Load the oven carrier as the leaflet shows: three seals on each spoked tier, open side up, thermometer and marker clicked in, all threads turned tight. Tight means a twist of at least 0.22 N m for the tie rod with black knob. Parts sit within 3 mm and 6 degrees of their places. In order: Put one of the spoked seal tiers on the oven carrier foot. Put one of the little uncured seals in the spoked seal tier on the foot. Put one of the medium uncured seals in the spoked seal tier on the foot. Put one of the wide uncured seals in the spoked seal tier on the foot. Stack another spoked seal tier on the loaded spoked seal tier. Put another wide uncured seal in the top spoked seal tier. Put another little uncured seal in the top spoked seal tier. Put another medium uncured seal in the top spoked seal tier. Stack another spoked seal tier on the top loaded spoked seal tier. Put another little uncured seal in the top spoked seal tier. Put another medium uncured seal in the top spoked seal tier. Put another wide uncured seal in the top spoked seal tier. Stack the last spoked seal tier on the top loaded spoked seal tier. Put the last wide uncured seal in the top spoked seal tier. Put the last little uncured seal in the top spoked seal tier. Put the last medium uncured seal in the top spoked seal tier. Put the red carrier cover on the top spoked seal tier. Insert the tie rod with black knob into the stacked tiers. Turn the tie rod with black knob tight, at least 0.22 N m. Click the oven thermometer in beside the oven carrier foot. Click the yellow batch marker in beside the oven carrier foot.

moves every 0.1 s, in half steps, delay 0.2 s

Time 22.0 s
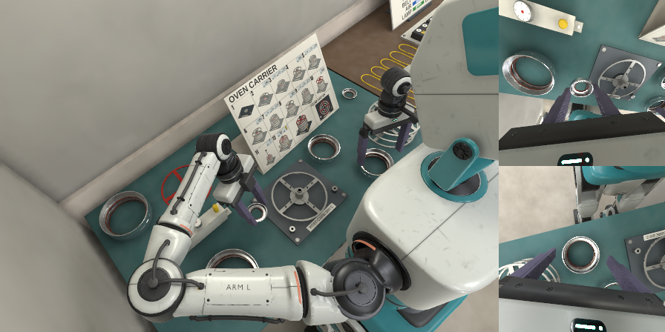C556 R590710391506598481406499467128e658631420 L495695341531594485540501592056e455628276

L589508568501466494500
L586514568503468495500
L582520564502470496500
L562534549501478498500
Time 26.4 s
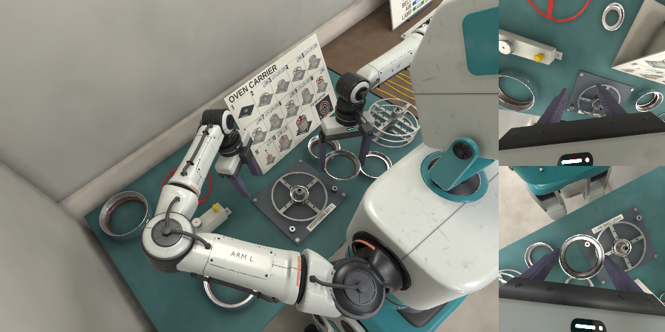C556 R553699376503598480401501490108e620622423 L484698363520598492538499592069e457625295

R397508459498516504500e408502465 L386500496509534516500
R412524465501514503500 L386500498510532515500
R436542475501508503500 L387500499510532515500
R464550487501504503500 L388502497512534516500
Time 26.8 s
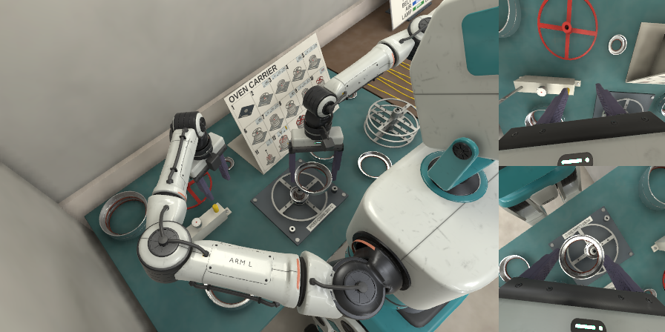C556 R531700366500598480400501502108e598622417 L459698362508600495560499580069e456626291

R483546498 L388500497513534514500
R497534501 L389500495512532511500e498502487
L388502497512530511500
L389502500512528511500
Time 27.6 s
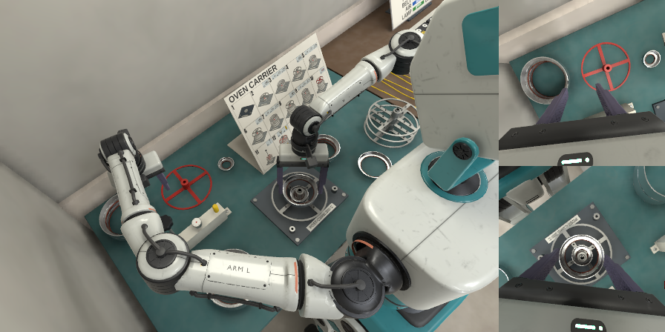C556 R524711364499598480400500505108e589628413 L411699360494599513590499545069e455630288

L467538503
R500500500 L486530504
L496514503
hold
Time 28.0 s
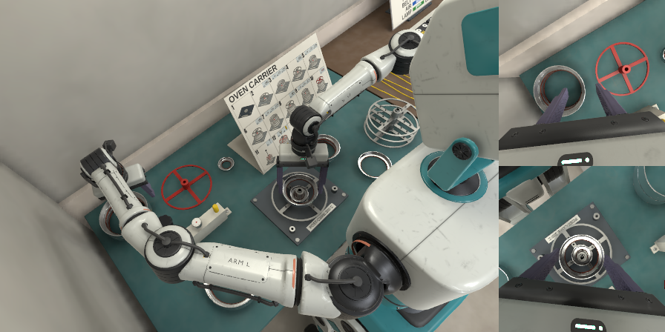C556 R524711364499598480400500505108e589628413 L400706360494598518593499536069e456636293

hold
R500504500 L505508503501500503460
R498508499498500499500 L510516503501500503460
R498516499 L509524500500500500460
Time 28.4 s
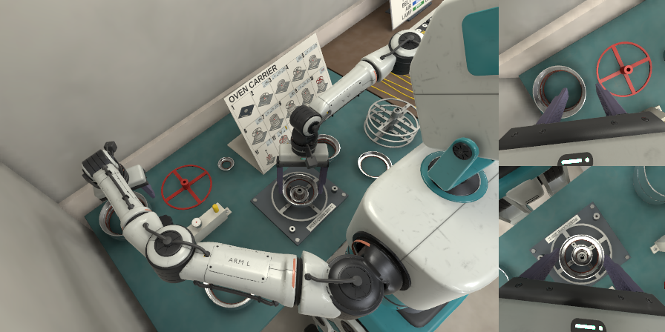C556 R524711364499598480400500505108e589628413 L399707361493598519593500536069e456637294

R500520500 L506530501
R499520502 L504532502e500508504
R500514500 L502530501500500500480
R500510500 L500526500
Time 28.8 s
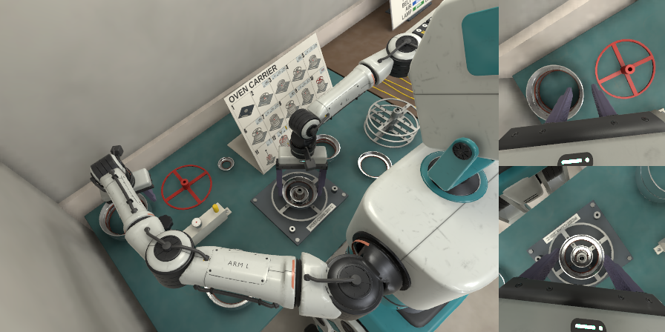C556 R524715364499598479400500505108e588630413 L401713361493598519593500536037e455639292

R500508500 L500518500
R500504500 L499508502
hold
hold
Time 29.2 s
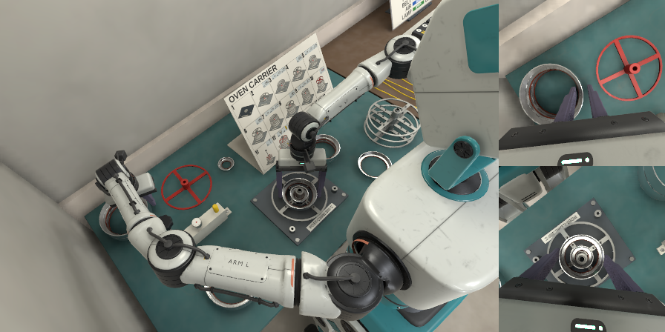C556 R524717364499598480400500505108e588631413 L401718361493598519593500536028e456640293

hold
hold
hold
R500502500500500500513 L500500500500500500472
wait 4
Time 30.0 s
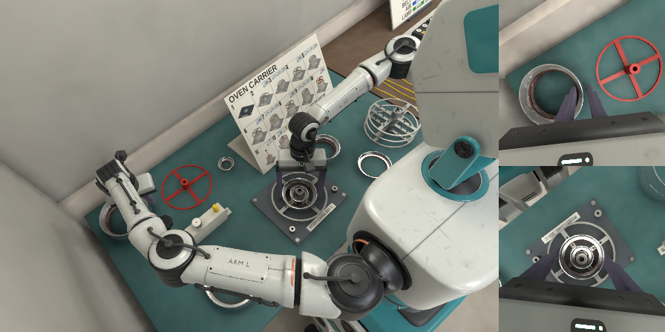C556 R524717364499598480400501505108e588631412 L401718361492598519593500536015e456640293

hold
R500488500 L502488501
R500466500 L506466501500498500500
R508444506 L524444506500492500500
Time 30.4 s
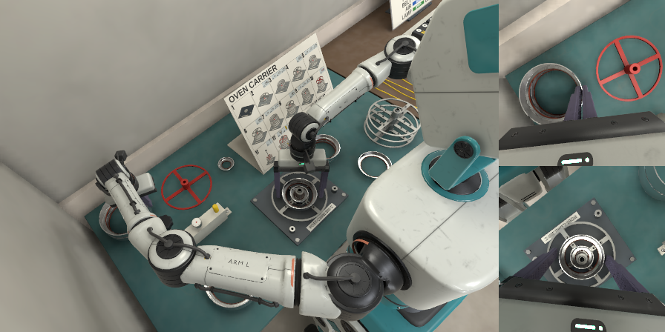C556 R524717363499598480400501505121e588631412 L401718361493598519593500536005e456640293

R523428517500498500500 L552430512499486502500
R540428531500494500500 L574430519499482502500e498458461
R560440545500492500500 L586436521500478500500e501460469
R571454554500492500500 L592444519501476498500e501466480
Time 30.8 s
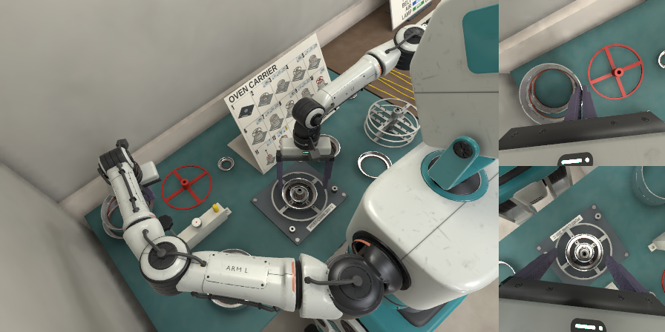C556 R527705366499598480400500504121e591626414 L409706363491598518590501543005e455635288

R576460556500492500500 L596448519501476498500e502470492
R580466558499492497500 L598452520498476499500e504472500
R579470560499490497500 L600456521498474499500e505474512
R581474561501490498500 L601464522500474500500e507474522
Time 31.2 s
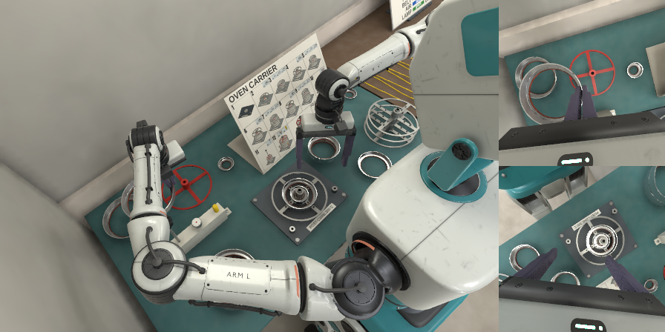C556 R542694378500598480400499498121e609621420 L429694367488598517581500559005e455628283

R581476561501490498500 L603468523500474500500e508474527
R581478561501490498500 L604474521498472499500e511472535
R583482562501490498500 L606480522498472499500
R583486562501492498500 L607488521500472500500
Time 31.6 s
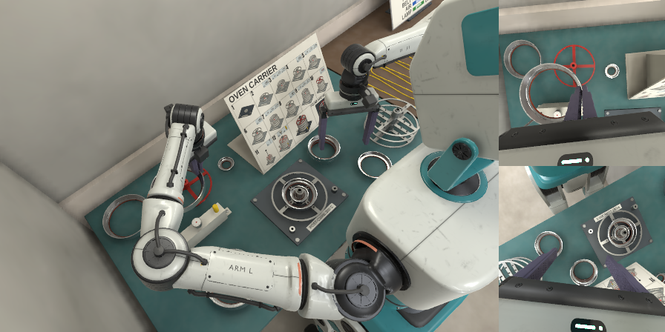C556 R560689391501598480400499491121e629620423 L451686372485598514567500574005e456622287

R583490562501492498500e580510486 L608494519500472500500
R583494562501490498500e577512482 L609502517500470500500
R582498564501490498500e572516479 L608510519500470500500
R583500565501490498500e567516477 L606518518498472499500
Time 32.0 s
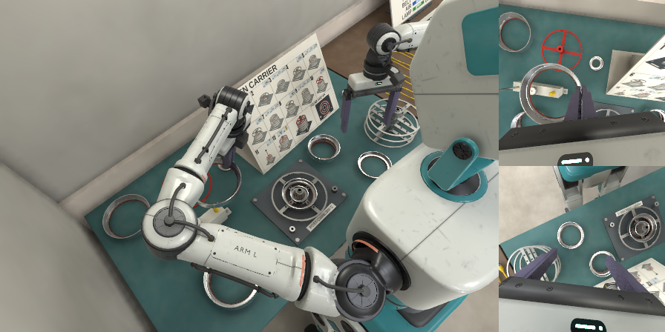C556 R578686404503598480401499484121e649622421 L474684376482598510549500587005e460617297

R584504563501492498500 L603524514498472499500
R583510562501492498500 L603530511500472500500e541494572
R581516561501492498500 L603538511500474500500e546498572
R573522555501492498500 L598546511500476500500e550508572
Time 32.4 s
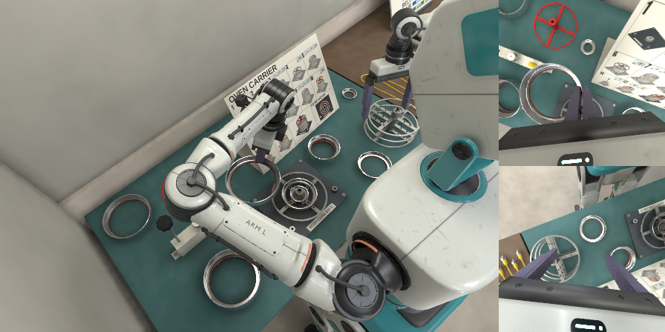C556 R596686418504598480403499477121e665626416 L497689380480598506528500596005e467615313

R561530548501494498500 L594550511500476500500e550516567
R543536534501496498500 L579556508498480499500e546524558
R523538517 L556562505498488499500e535532546
R508528506 L530558503501494498500e521532529
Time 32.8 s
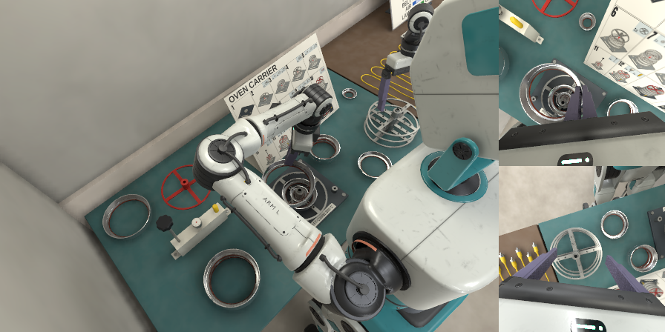C556 R611691429505598480404500472121e674631411 L518699383479598502510500600005e478616329

R501512503 L512546499e507522513
L504530497
L501512498498500499500
hold
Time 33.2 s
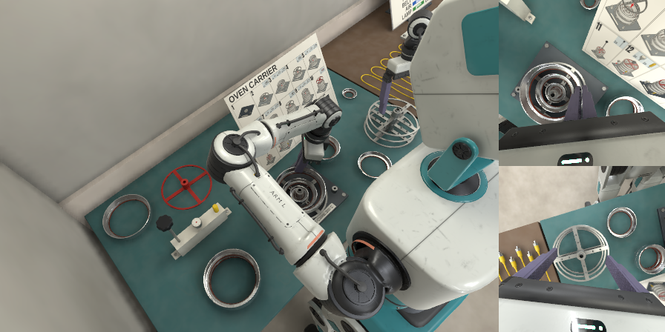C556 R612696431506598481404500471121e676632410 L524711383480598502506499600005e483622336

hold
hold
L500498500497500501500
hold
hold
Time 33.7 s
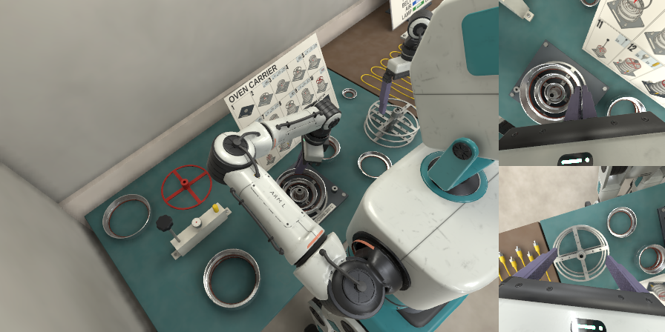C556 R613696431506598481404500471121e676632410 L524712383480598502505500600005e483623336

hold
R500512500500500500460 L500502500
R500526500500500500460 L500506500
R500532500500500500460 L500512500
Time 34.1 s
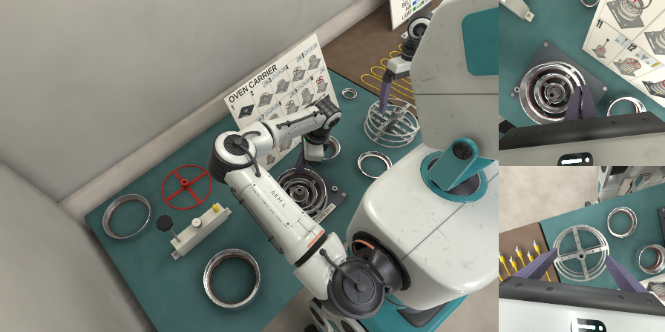C556 R612696431506598481404500471121e676632410 L524712383480598501505500600005e483623336

R500528500 L500516500
R500522500 L501514498
R502516501500500500460 L501510498
R500510500500500500476 L500506500
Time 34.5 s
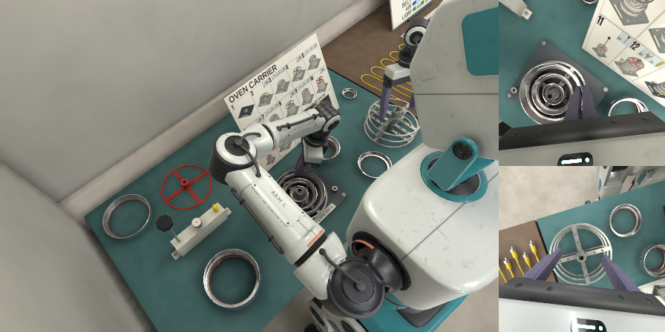C556 R612703431506598481404500471091e676634410 L524715383480598501505500600005e483625337

R500504500 L500504500
hold
L501500498500500500500
hold
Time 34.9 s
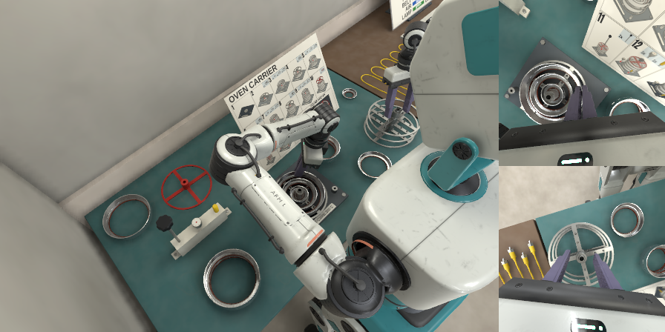C556 R613705431506598481404500471057e676634410 L524717383480598501505500600005e483626337

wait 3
R500500500500500500460 L500500500500500500510
R500500500500500500460 L500500500500500500509
R500500500500500500460
hold
hold
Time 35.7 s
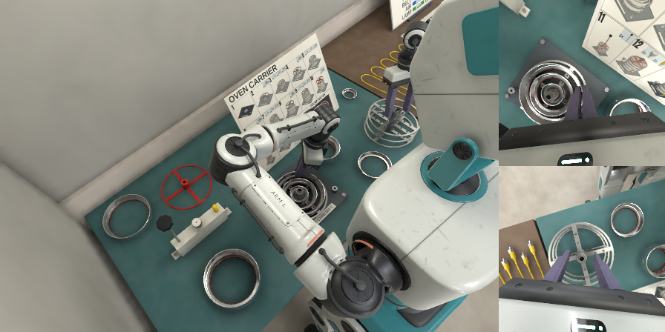C556 R613705431506598481404500471057e676634410 L525717383480598501505500600004e483626337

R500500500500500500460
hold
hold
R497486496 L500486500
R492464494 L500460500
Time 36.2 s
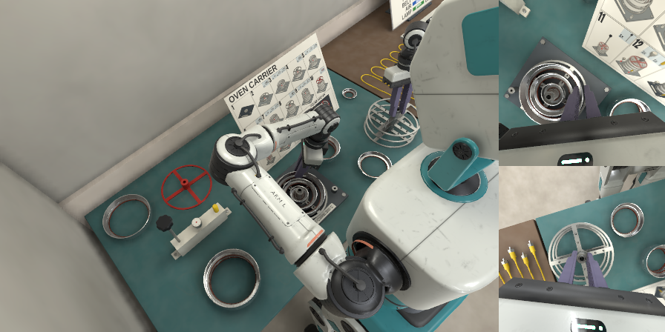C556 R613705431506598481404500471023e676634410 L524717383480598501505500600014e483626337

R473452479 L482442495500504500500
R446456457 L453438491500512500500
R426468443500498500500 L423450486500520500500e453470443
R416482437e443476531 L403474482500524500500e443482429
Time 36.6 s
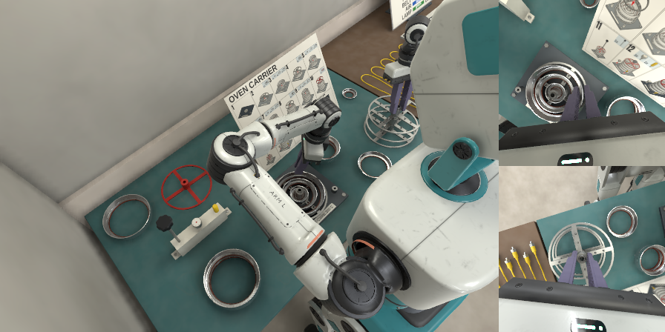C556 R610698429506598481404500472023e675633411 L523709383480598501507500600014e482622335

R414490436e436476532 L396490479500526500500e440496421
R412494435497498501500e428480530 L391498479500530500500e445506421
R413496433e421484528 L390502480499530502500
R415498434e417482524 L390502480499530502500
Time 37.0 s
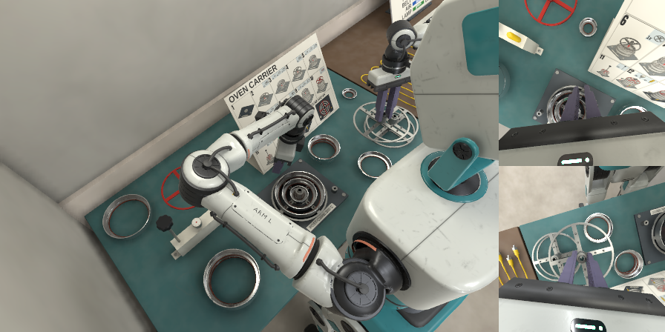C556 R593694416506598482404501471023e663628417 L504702379481598505524499597014e470618320

R415498434 L393502479499532502500
R415496434499498502500 L393502479500532500500
R413496433 L393502479500532500500
R412496435e402484500 L392502481499534502500
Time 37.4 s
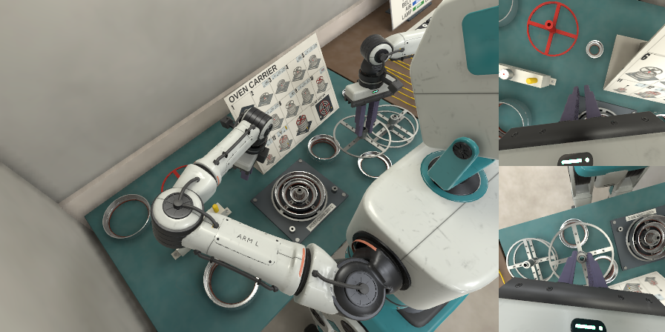C556 R574693401507598481405501470023e644624423 L480702375482598510546500589014e460621302

R414496436 L393502479499534502500
R417496435501498503500 L393502479499532502500e492510455
R415496434 L393500479499532502500e495508463
R414498436499498502500 L393500479499532502500e496512473
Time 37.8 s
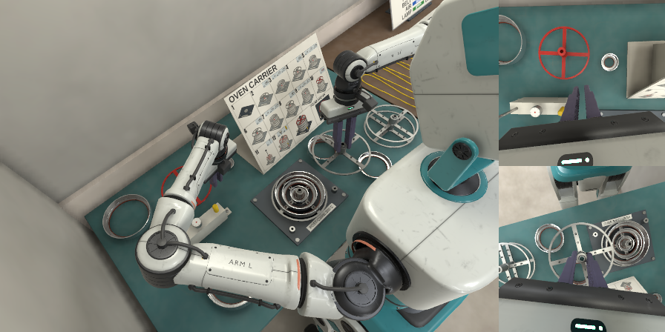C556 R555692387507598481405501469023e622621423 L457703370486598513566500575014e456626288

R414502436 L394502482502532501500e497516480
R416508437 L392502481502532501500e498514492
R427520445 L393504479499530502500e499514506
R448538461 L395508480499528502500e499516522
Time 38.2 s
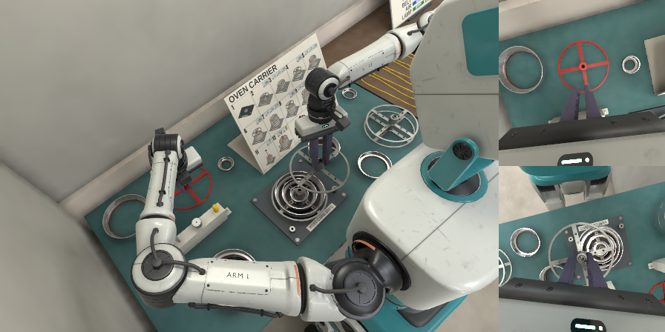C556 R537692373507598481406501467023e600620417 L433703366489598517582499557014e455628281

R470546480 L403516482501526503500e500516530
R488542493 L414524486501524503500e503520538
R498528499 L438532490499516502500e505526537
R502514501500498500500 L466538496499508502500
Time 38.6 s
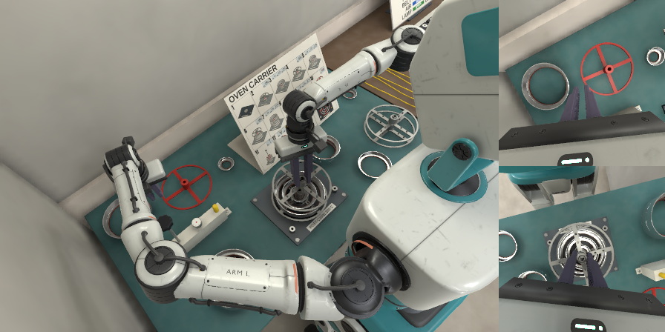C556 R525700364507598481406500467023e587624410 L410705361493598519592499538014e455632285

L487532500
hold
L500502500
hold
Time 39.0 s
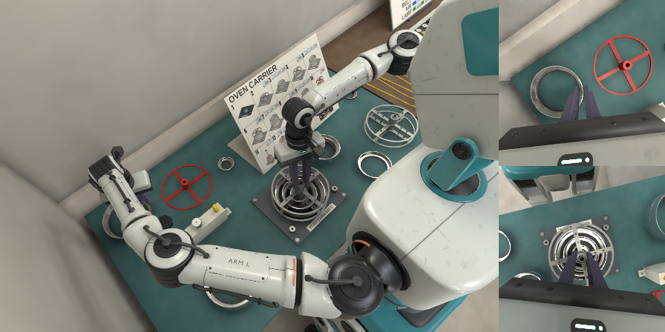C556 R524704363507598481406500467023e586626411 L402712360495598519595499531014e455637292

hold
hold
R500502500 L500516500500500500515
R499506502502502501500 L502532501
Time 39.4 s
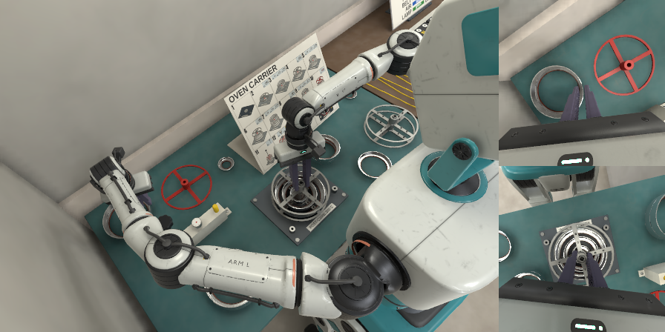C556 R524703363507598481406500466023e586626411 L402713360494598519595500531014e455637292

R499512502 L502540501
R500514500500500500500 L502536501
R501514498 L502530501
R500510500 L500522500
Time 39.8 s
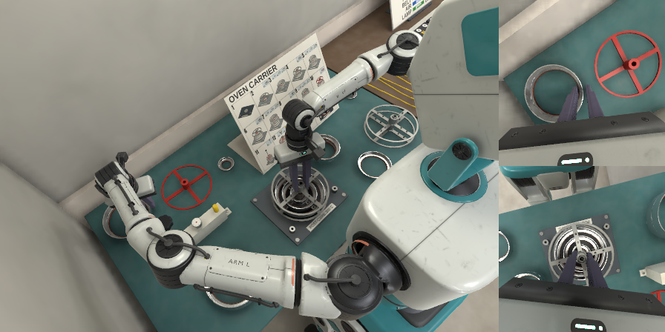C556 R524705364506598481406500467023e586627411 L402719360494598519595500531028e455639292

hold
R500500500 L500502500
hold
hold
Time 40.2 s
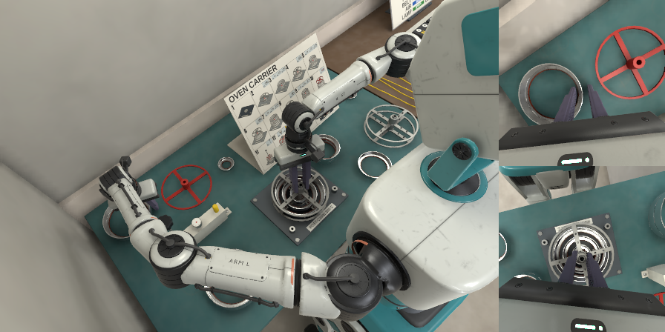C556 R524707364506598481406500467023e586628411 L402723360494598519595500531029e456642293

R500502500500500500540 L500500500500500500471
R500502500500500500540
R500502500500500500540
R500502500500500500540
R500500500500500500540
R500500500500500500535
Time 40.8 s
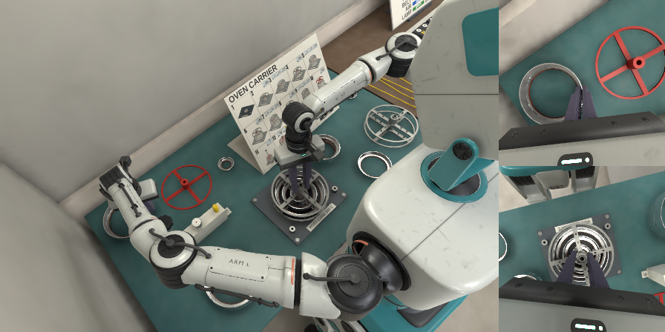C556 R524707364507598481406500467038e586628411 L402723360494598519595500531004e456642293

hold
hold
hold
hold
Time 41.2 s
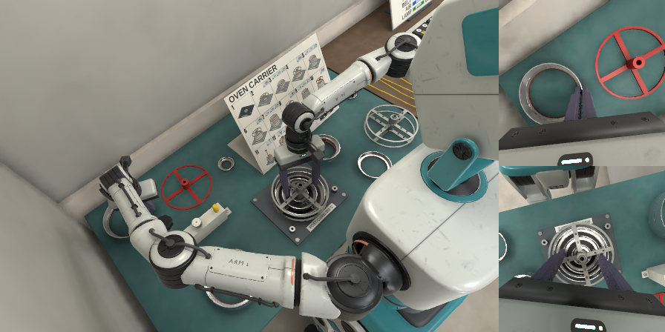C556 R524707363506598481406500467084e586628411 L402723360494598519595500531004e456642293

R500484500 L502486501500498500500
R500458500 L506460501
R516442508500508500500 L522436505500494500500
R546444524498518499500 L548422512499486502500e496450464
R572458538496528500500 L572422518499480502500e497448462
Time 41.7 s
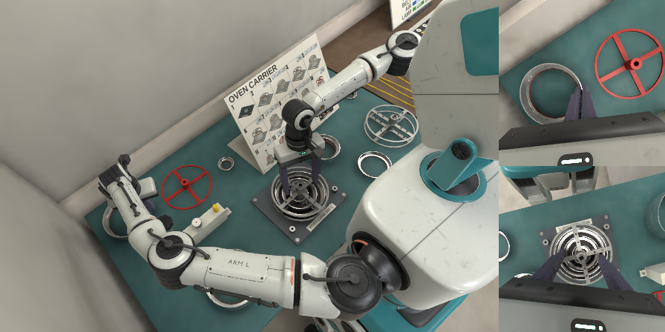C556 R524703364507598481406500467084e586626411 L402720360494598519595500532004e455640292

R588476547496534500500 L584430522500478500500e501456469
R592490549496536498500 L588438522501476498500e502464479
R589496550496536498500 L591442521500474500500e504468488
R586500550496536498500e617498519 L593444522500474500500e505468498
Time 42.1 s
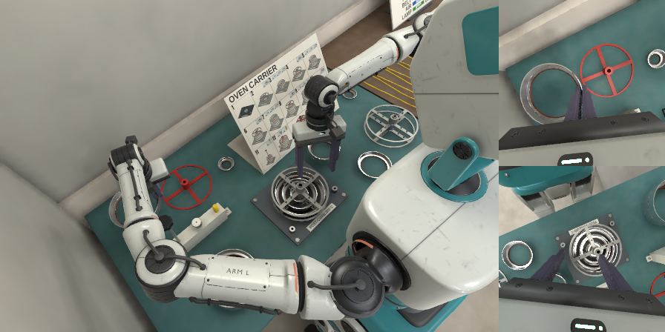C556 R538694371502598479401499486084e604621419 L416704364491598518589500545004e455630284

R585502552496536498500e617502510 L596448524500474500500e508466511
R580500554496536498500e615508500 L599450523500474500500
R575500556496536498500e608514492 L600456521498472499500
R570500560498536499500e606516484 L601462522499470497500
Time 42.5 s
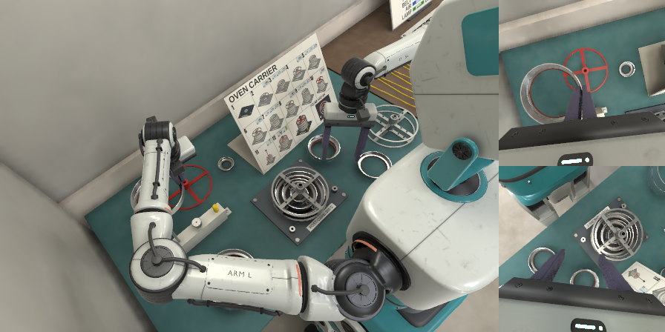C556 R557693382496597476401499514084e630621423 L436692368487598516579500562004e456623283

R566502562498536499500e603518477 L603466523501470498500
R563502565498536499500 L604472521500472500500
R556500569498536499500 L607478521500470500500
R549500574497536501500 L607488521498470499500
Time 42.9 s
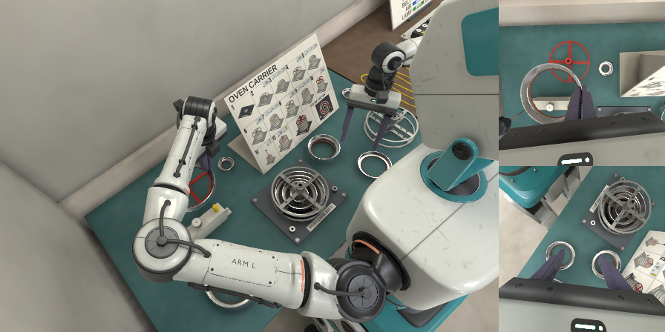C556 R572694395489596476409499540084e655624420 L458683373485598513563499578004e458616290

R544500575497536501500 L608496519498470499500
R537500579497536501500 L608504519500470500500e537474567
R529500581499536502500 L607512516500470500500e542476570
R523500585500538500500 L605518515500472500500e546484572
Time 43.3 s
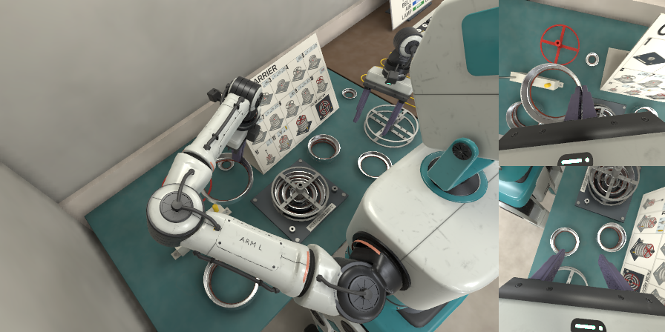C556 R583693411481596478423500564084e670629413 L482681378482598509543500590004e464611303

R515500587500538500500 L606526513500472500500e549492574
R506500587499536502500 L603534511500474500500e551498570
R499500588501536503500 L601540511498474499500e556506570
R490500587501536503500 L586550509498478499500e550514563
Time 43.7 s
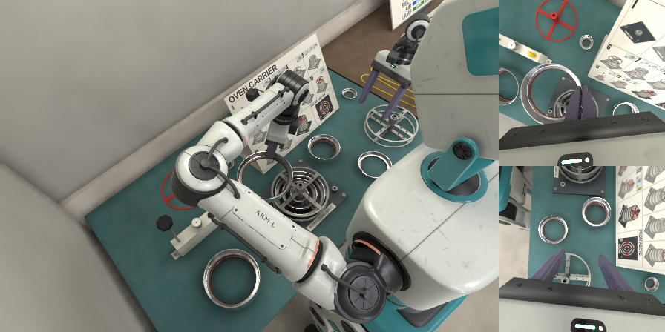C556 R589693429475595483444500583084e675631411 L505685381480598505522500598004e474607318

R484500586501536503500 L560558507500486500500e537522549
R479500586501538503500 L533556502501494498500e520526531
R473500585501538503500 L514546499e507524517
R467500584501536503500 L503530499498500499500e503518511
